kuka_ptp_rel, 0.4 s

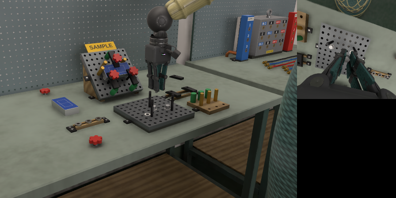R joints 139 -1 54 100 -38 -59 58, 608 205 138, 1 0 -100, -17 98 -1, 13. Torso joints 487. Base. Camera -300 753 489, 81 -46 -36, -48 -88 3

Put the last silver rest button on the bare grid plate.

PTP_REL {A1 -1.58, A2 -2.85, A3 0.20, A4 -2.63, A5 -0.10, A6 0.31, A7 0.78}
GRIP(0.0)
